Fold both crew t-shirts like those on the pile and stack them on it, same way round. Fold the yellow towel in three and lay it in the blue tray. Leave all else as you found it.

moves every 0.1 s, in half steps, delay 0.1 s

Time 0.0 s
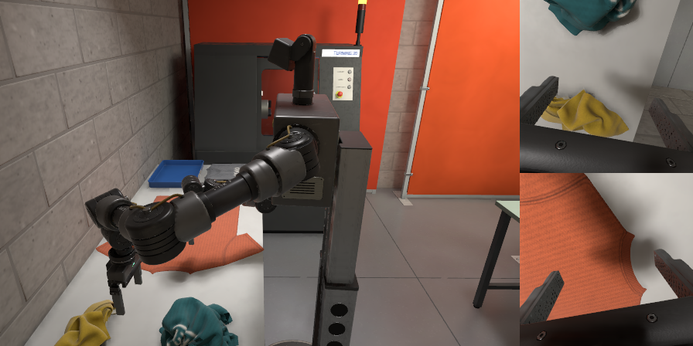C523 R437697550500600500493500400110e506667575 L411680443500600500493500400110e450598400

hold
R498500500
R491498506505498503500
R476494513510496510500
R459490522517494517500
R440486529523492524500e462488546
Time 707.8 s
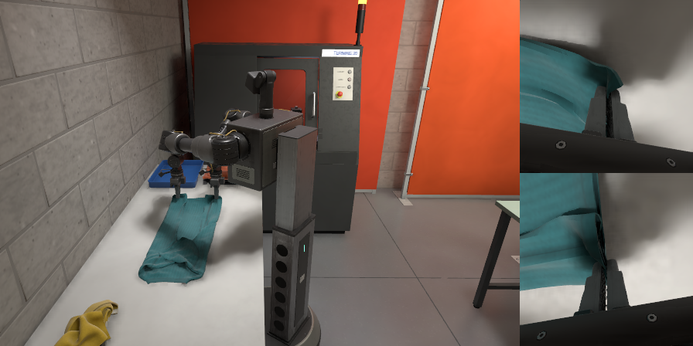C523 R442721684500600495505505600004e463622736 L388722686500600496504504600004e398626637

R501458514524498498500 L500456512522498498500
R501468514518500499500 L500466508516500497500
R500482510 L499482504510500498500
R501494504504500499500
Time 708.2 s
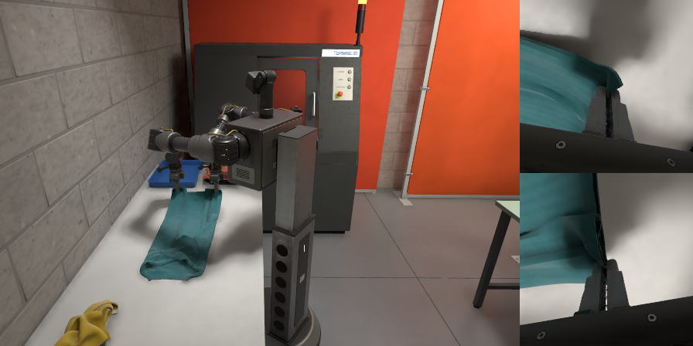C523 R442714686501600510504490599004e458613729 L388714688501600509504491599004e389621626

R500500502
hold
hold
L502500500
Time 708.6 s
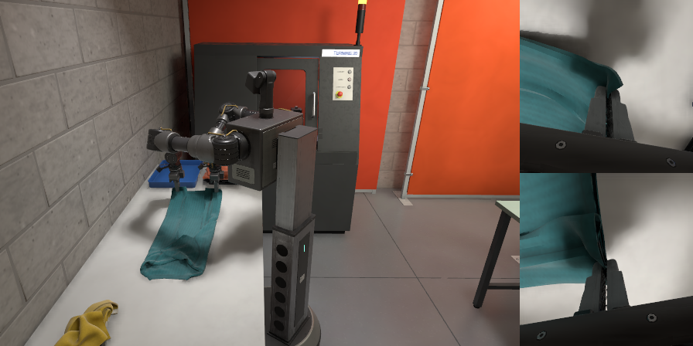C523 R442714687501599510504490599004e458612728 L388714688501599511504489599004e388620625

hold
hold
hold
R501488504504500501500 L499488504504500499500
R502472510510500500500 L500472510508500500500
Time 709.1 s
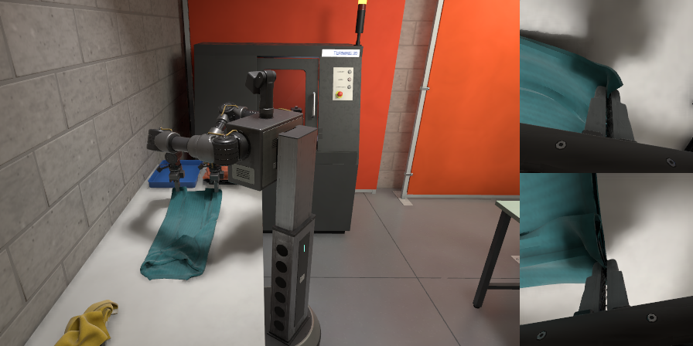C523 R442714687501599510504490599004e458612728 L388714688501599511504489599004e387620625

R503454518516498501500e489442472 L497454519514498501500
R504442524520498500500e488420459 L500442522520498500500
R504432530524498500500e490416457 L499434529524500500500
R502428534526500499500e495410452 L498428533524500500500
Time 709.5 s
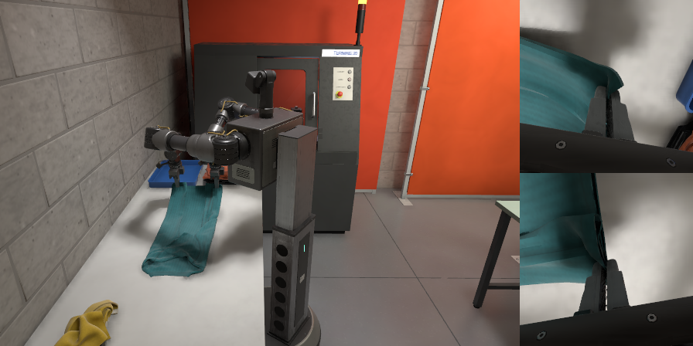C523 R443706690500598519503481598004e456603724 L388706691500598519503481598004e385617621

R501428538524500498500e501408451 L497426539524500500500
R502430542524500498500e506416456 L500428541524498500500
R502428544522500498500 L500430541522498498500
R502430542522500500500e515430471 L502432544520500498500
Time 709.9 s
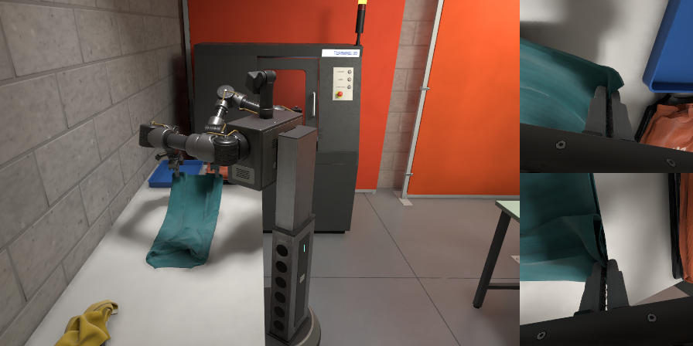C523 R443693697501594534503466594004e456586715 L387693698501594534503466594004e382612616

R501430547522500500500e518426466 L499430549520500500500
R499434551520500500500e521430470 L499432549520500500500
R500434553520500498500 L499434551520500500500
R500436555520500498500 L499436551520500500500
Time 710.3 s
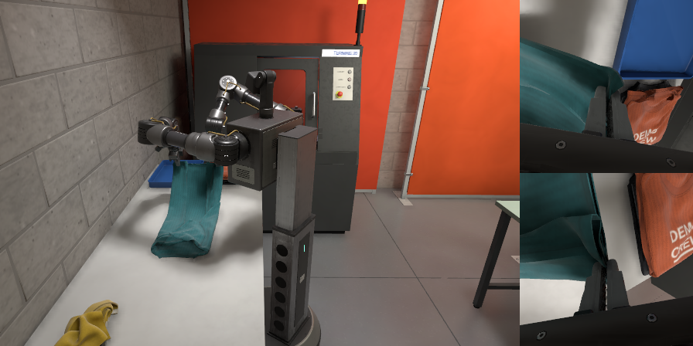C523 R443680705501589546503454589004e460573710 L387680707501589546502454589004e382607615

R500438555520498498500e524454487 L500438555520500500500
R500440557518498501500e529446478 L500440555518498499500
R500442557518500501500e529446480 L501442559516498499500
R501442559516500501500e527456493 L501442559516498499500
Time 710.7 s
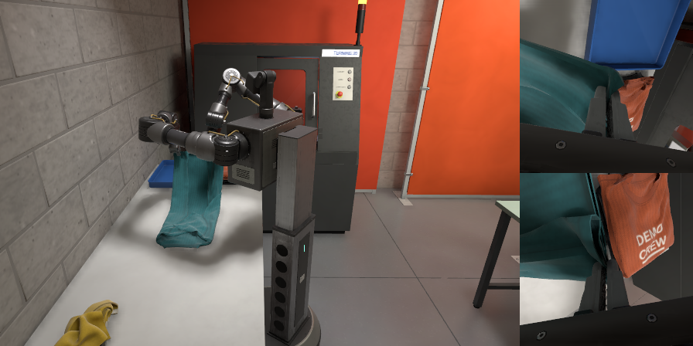C523 R443668716501582557501443582004e465564708 L387668717501582557502443582004e383605616

R501444561516500499500e525466505 L499446559516500501500
R500448563514500499500e526470509 L499448561514500501500
R500452563514500499500 L499452561514500501500
R499456559514500499500 L501456559514498499500
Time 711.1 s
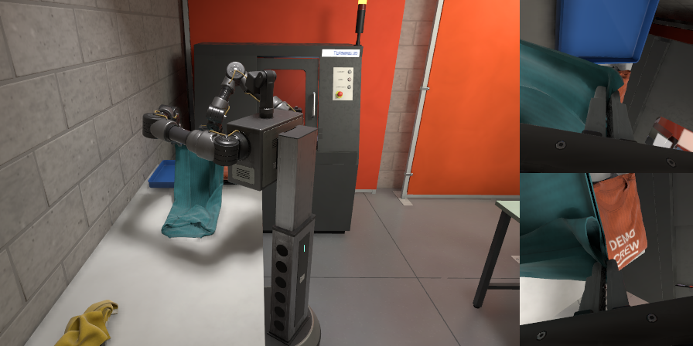C523 R443657727501576565501435576004e470556708 L387658728501576565501435576004e386602621

R501464549512500500500 L501464547512498500500
R499474537508500500500 L498472535
R500484520506498501500 L500484520504500501500
hold
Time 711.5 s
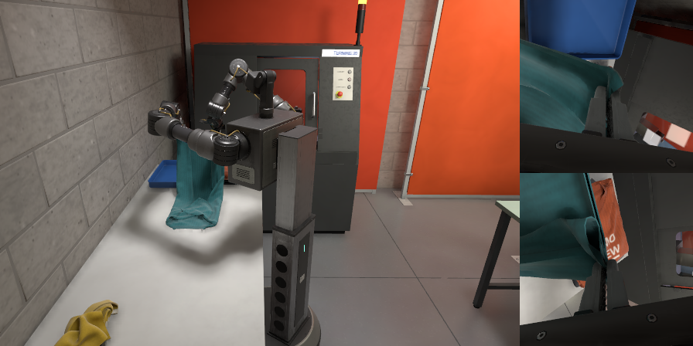C523 R443650737501571570501430571004e473553710 L387650738501572570501430572004e390600627

R500498500
hold
hold
hold
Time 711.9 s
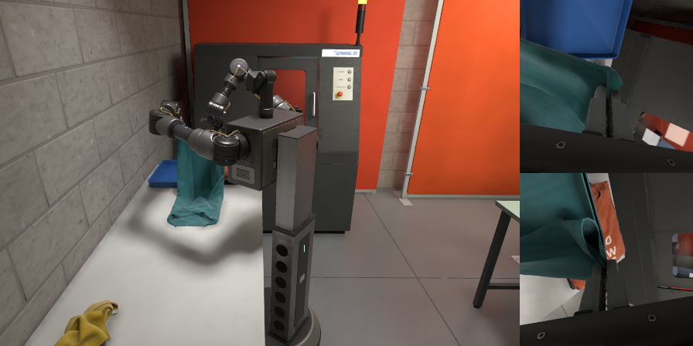C523 R443649738500570571501429570004e474553710 L387650739501571570501430571004e391600628

hold
hold
hold
hold
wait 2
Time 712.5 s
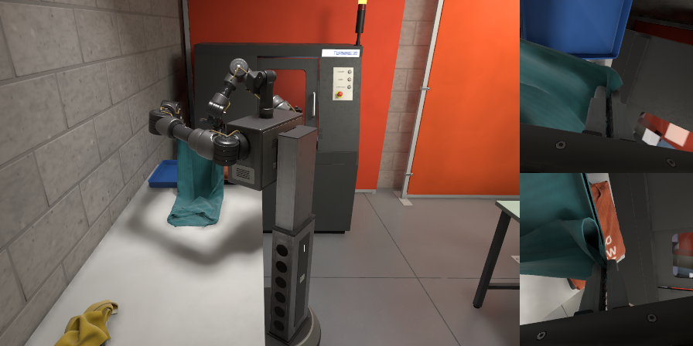C523 R443649738500570571501429570004e474553710 L387650739501571570501430571004e391600628

R501514494498502500500 L501512494
R501530486496502499500 L499528486498500498500
R501546473494500499500 L499544474494500499500
R499552464492500500500 L499552462492500500500e484512479
R501550449488500500500 L500548447490500500500e477512466
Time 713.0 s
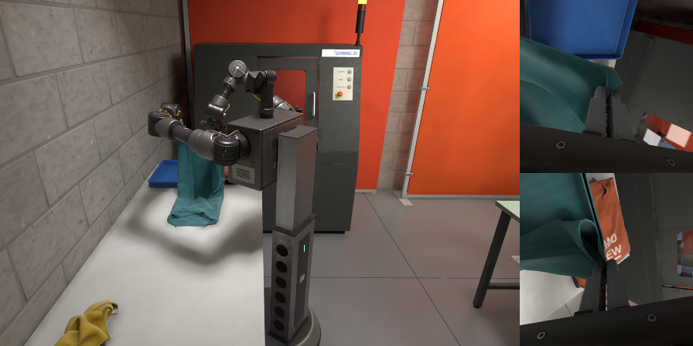C523 R443654736501572569501431572004e471556710 L387654736501572569501431572004e389602626

R502542436488502500500 L502542436490502500500e474508458
R504534424488502500500 L502532426488502500500
R503528416488502500500 L503530418488502500500
R502526412486500501500 L503528416486502501500
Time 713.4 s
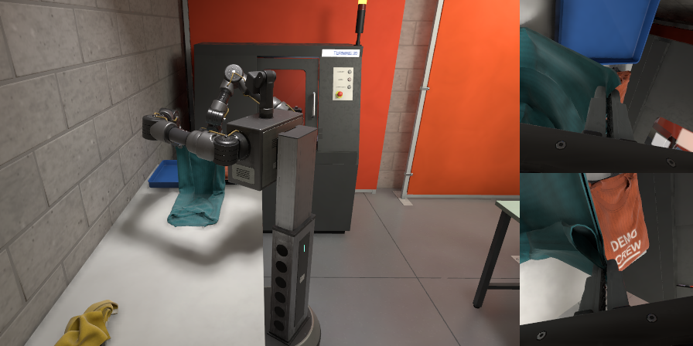C523 R443663725501577564502436577004e466561707 L387663725501577564501436577004e385604619

R502526414486500499500e484510466 L503528416486500501500
R503526416486500501500e483510464 L503526420486502501500
R503524416488502500500e483512463 L503524418487502498500
R503524416488502500500e484516466 L503526418487502498500
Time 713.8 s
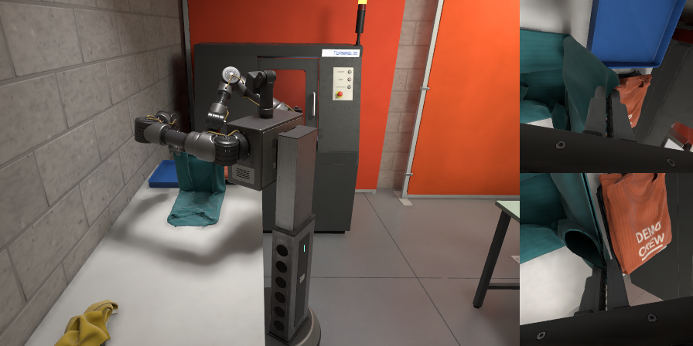C523 R443668708501582557502443582004e463563701 L388668710501582557502443582004e380604609

R501526418488502500500e482520467 L501528420488500500500
R501532420488500500500e480522469 L502532424488500500500
R500536425488500500500e478530470 L502534426488502500500
R500542427488500500500e474544478 L503542428488502500500
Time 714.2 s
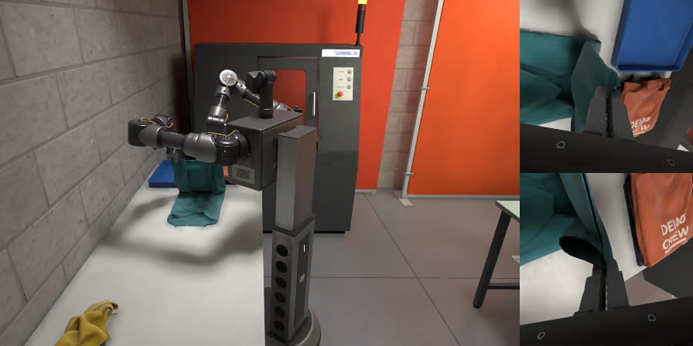C523 R444673692502586550503450586004e459566694 L388673694501586551502449586004e376605599

R501544429490502500500e470558489 L501546431490502500500
R502548433490502500500e468568494 L500548435490500500500
R499546441490500500500e471570495 L499548441490500500500
R499540453492500501500e475564499 L501540453492500500500
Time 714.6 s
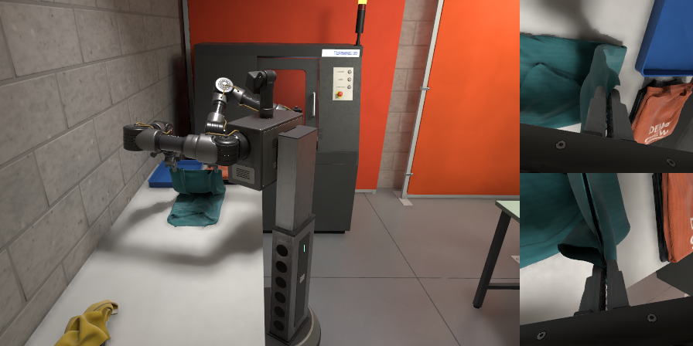C523 R444681679502590544504456590004e454577690 L388682681501589545503455589004e374608591

R502530465494500501500e483548495 L502532467494502499500
R503518481 L503518483
hold
hold
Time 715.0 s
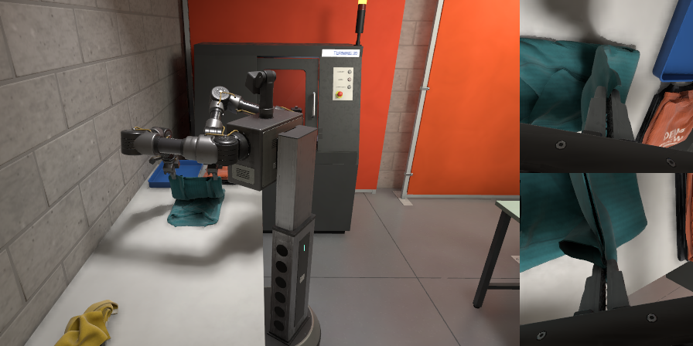C523 R444687672502591541504459591004e450586689 L388688674502591541503459591004e373611587

L500498500
hold
R500500500
hold
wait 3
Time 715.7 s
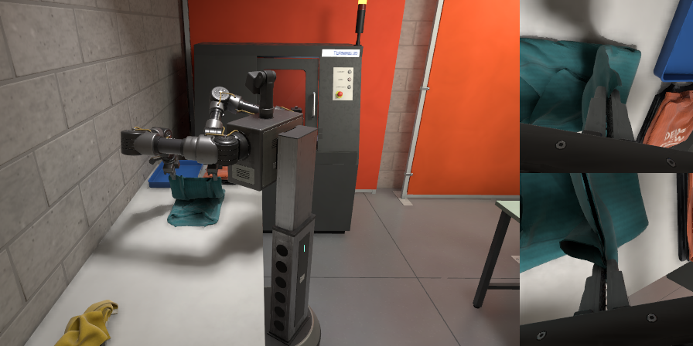C523 R444688671502591541504459591004e450586689 L388688674502591541504459591004e373611587

L502498502
R502500502 L503498504 B500500502
L503500506 B500500504
R503500504500502500500 B500500506
R503500504 L503500506500502500500 B500500507
R505500505500504500500 L504498509 B500500509
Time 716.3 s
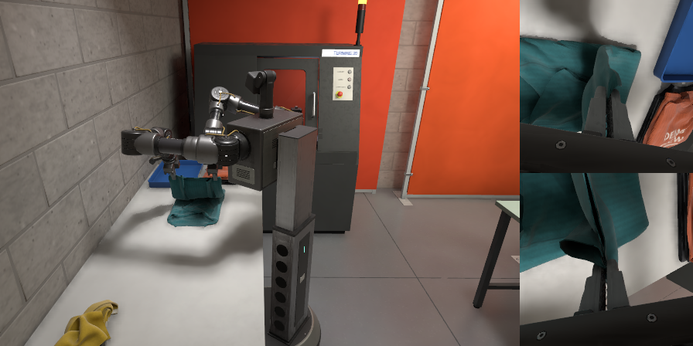C523 R443688671502591541503459591004e450586689 L388688673502591541503459591004e374611587

R505498507 L507498513500504500500 B500500511
R506498509498504500500 L507500517 B500500513
R508498511498504500500 L510500519500504500500 B500500515
R511500514500506500500 L511500524500506500500 B500500516
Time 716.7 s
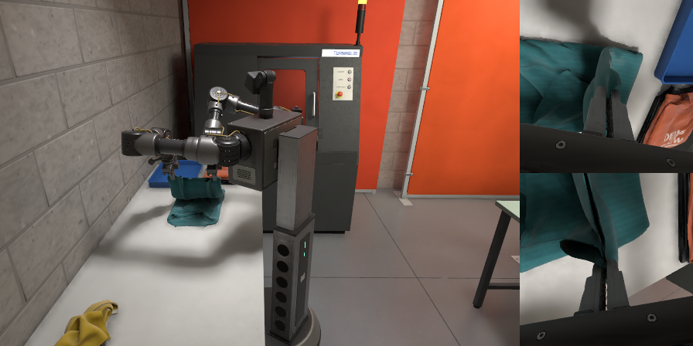C523 R443688670501591540502460591004e448586689 L387688672501591541502459591004e375611585

R513500516500506500500 L511500526500506500500 B500500517
R514500518500506500500 L514500530500506500500 B500500519
R514500520500506500500 L514500532500506500500 B500500521
R514500522500508500500 L515498536500508500500 B500500521
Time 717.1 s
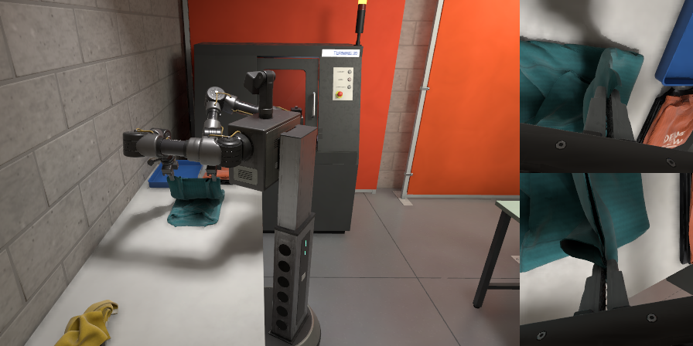C523 R442688669500592540501460592004e444586688 L387688670501591541501459591004e378611582

R514500522500510500500 L516498540500510500500 B500500522
R517500523500510500500 L518498541500510502500 B500500523
R519500525500510500500 L518500543500508500500e508494545 B500500524
R519500525500510500500 L521500545500510500500 B500500524
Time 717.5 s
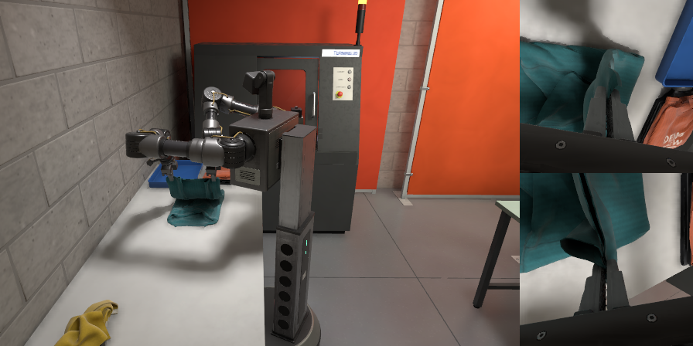C523 R441688669500592540501460592004e440586687 L386688669500591541500459591004e381611581

R519498527500510498500 L519500545500510500500 B500500525
R519500527500510498500 L519500547500510500500 B500500525
R520500529500510500500 L519500549500510500500 B500500526
R520500529500510500500 L519498549500510500500 B500500525
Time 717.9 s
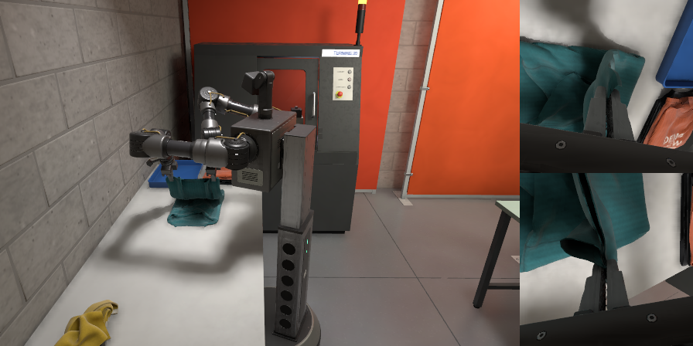C523 R441688668500592540500460592004e435586687 L386688668500591541499459591004e385610580

R520498529500510500500 L521498549500510502500 B500500525
R522500529500512500500 L521498549500512502500 B500500525
R522500529500512500500 L521500549500512500500 B500500525
R520500529500510500500 L519500549500510500500 B500500524
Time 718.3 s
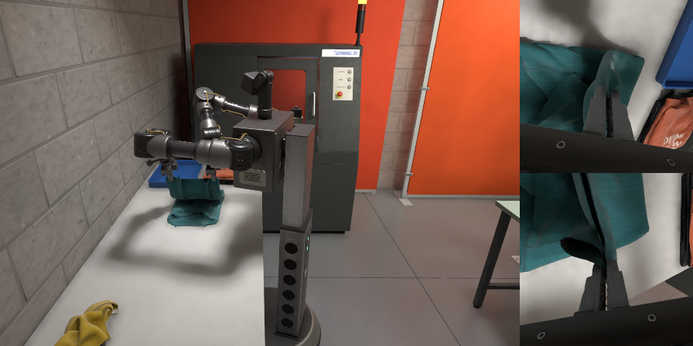C523 R441688668500592540500460592004e430586686 L386688668500591541499459591004e390611580

R517500527500510500500 L519500549500510500500 B500500524
R519500527500510500500 L519500549500510500500 B500500523
R519500527500510500500 L519500547500510500500 B500500522
R519498527500510500500 L519500545500510500500 B500500520
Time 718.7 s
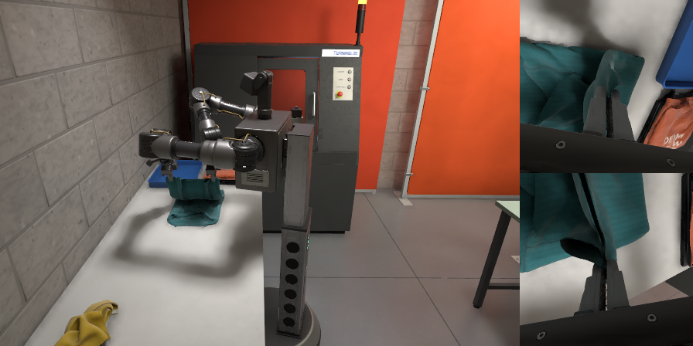C523 R441688668500592540500460592004e425587685 L386688668500591541499459591004e394611580

R517500527500510500500 L518498543500510500500 B500500519
R517500525500510500500 L518498541500508500500 B500500518
R517500523500508498500 L516500540500508500500 B500500517
R514498520500508500500e501494516 L515500536500508502500 B500500515
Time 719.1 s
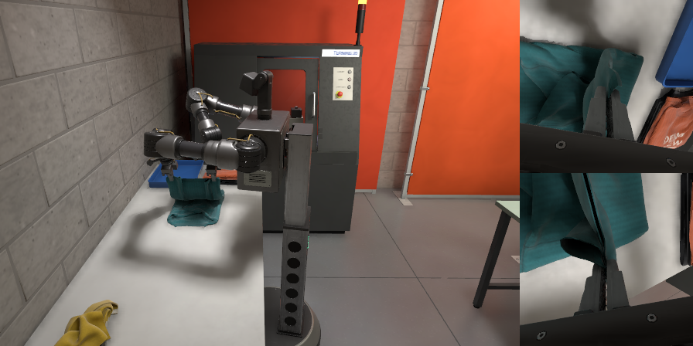C523 R442688669500592540501460592004e422587684 L387688669501591541500459591004e399611582

R514498518500508500500e502494512 L514500534500508502500 B500500513
R514500518500508500500 L514498530500506500500 B500500512
R513500516500506500500 L513500528500506500500 B500500511
R511500514500506500500 L509500525500506500500 B500500509
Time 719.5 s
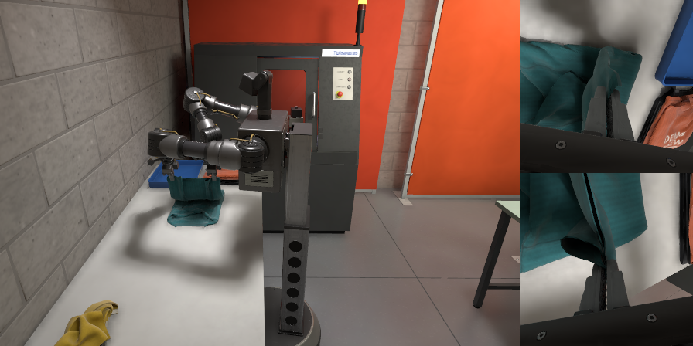C523 R442688670501592540502460592004e419586683 L387688671501591541501459591004e402611584

R508500513 L508500523 B500500506
R508500511500504500500 L508498519500504500500 B500500504
R506500509500504500500 L509498515
R505498507 L504500511500502500500
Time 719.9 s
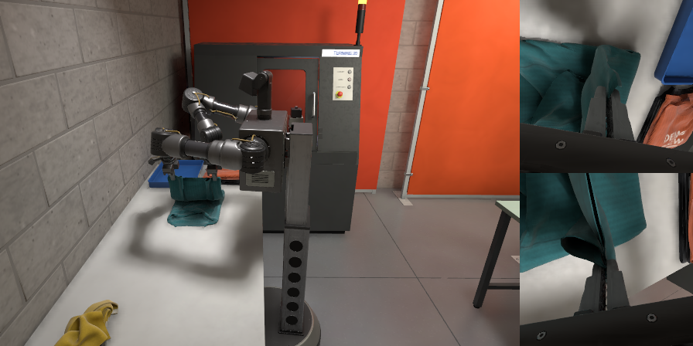C523 R443688671501592540503460591004e418587683 L388688672501591541502459591004e404611586

L503500507500502500500
R502500502 L503500506
R502500502500502500500 L503498504
hold
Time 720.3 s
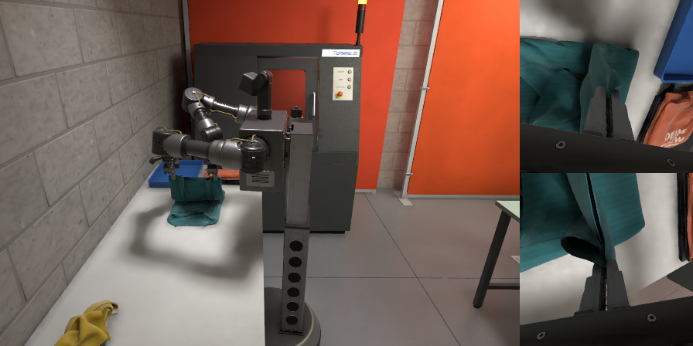C523 R444688671501592540504460591004e417587684 L388688674502591541503459591004e405611588

hold
R500500500 L500500500
hold
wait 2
R501508494e500502488 L501508494
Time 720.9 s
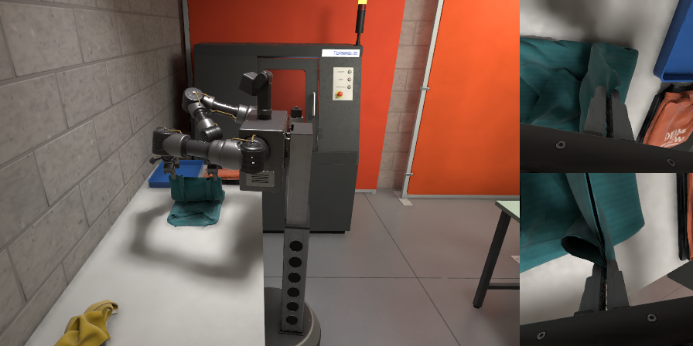C523 R444688672502591540504460591004e417587684 L389688674502591541504459591004e405611588

R501520486e499506472 L501518486
R501534475e499514453 L501532473
R502542467e497526450 L500542465
R501548463 L499552462
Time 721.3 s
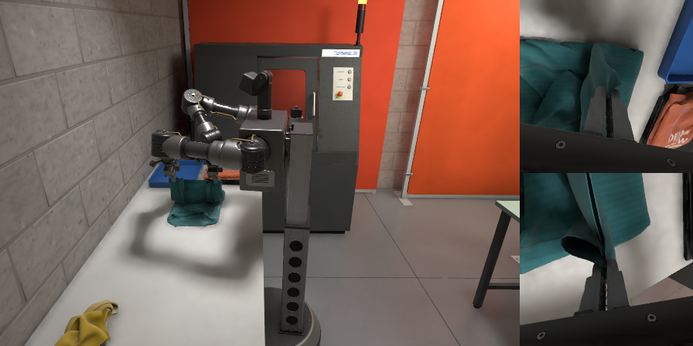C523 R444692669502591541505459591004e417588679 L389692671502591541504459591004e404613586

R501552461 L501554461
R501556463500498500500 L501558461
R501558463 L501556463
R499558462 L501556463
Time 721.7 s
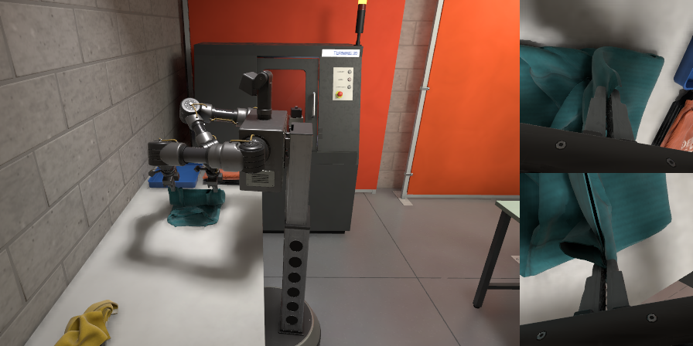C523 R444702662502591541504459591004e416597670 L389702664502591541503459591004e402619579

R501558461 L501558463498502500500
R501558461498502500500 L499558464
R501556463e503562475 L500558467500502500500
R500554467500502500500 L500554467
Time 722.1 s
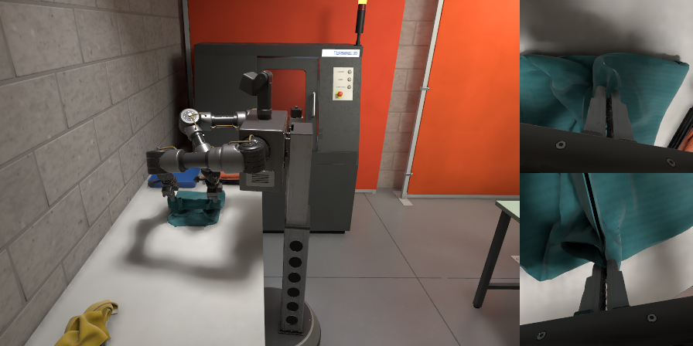C523 R444714655502591541504459591004e416608663 L389713657502591540504460591004e402627574

R500550469502500502500 L502550469502500500500
R499540474 L501540473
R500530480 L502532479502500502500
R500516490500500500500 L500516490
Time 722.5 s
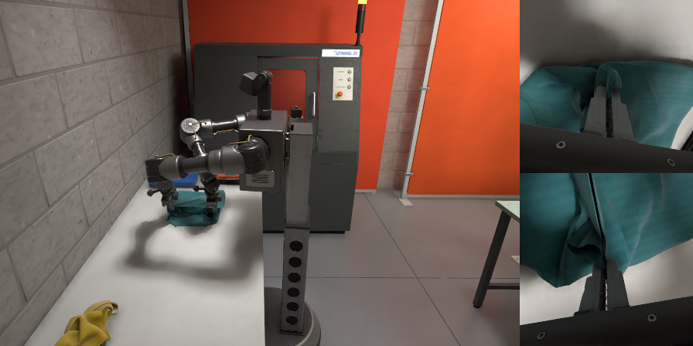C523 R444722649502591542505458591004e417618657 L389722652502591541504459591004e402633569

R502508498 L502508498502500500500
L498500502
hold
hold
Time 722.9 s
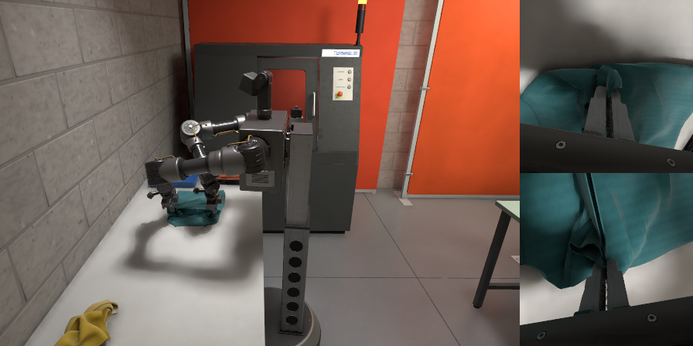C523 R444724648502591542505458591004e418620656 L389724651502591542504458590004e402635567

hold
hold
hold
R500502492 L500502492
R501504482 L501504482
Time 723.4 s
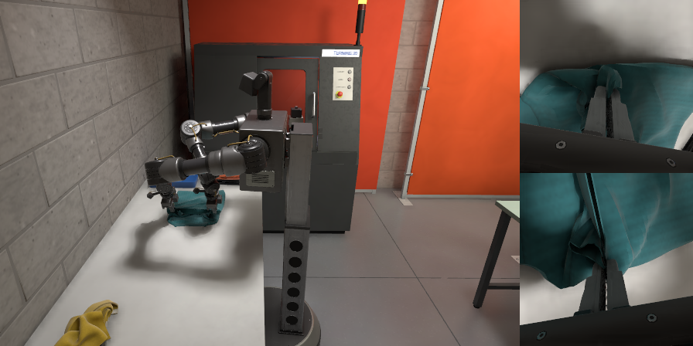C523 R444724648502591542505458591004e418620656 L389724651502591542504458590004e402635567

R501508475 L501508475
R501510475 L500510476
R501508484 L499508484
L501504494
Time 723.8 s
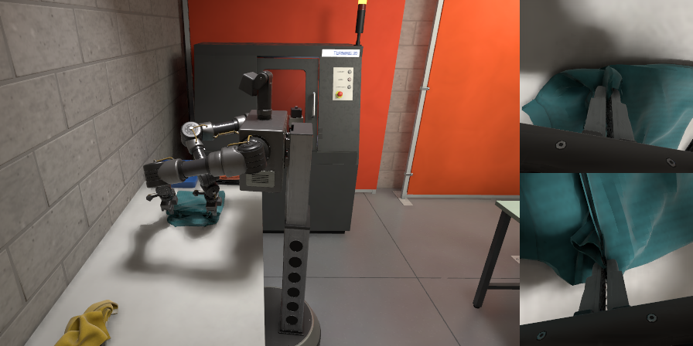C523 R444726644502591542504458590004e419622653 L388725647502591542504457590004e402636563

hold
hold
hold
hold
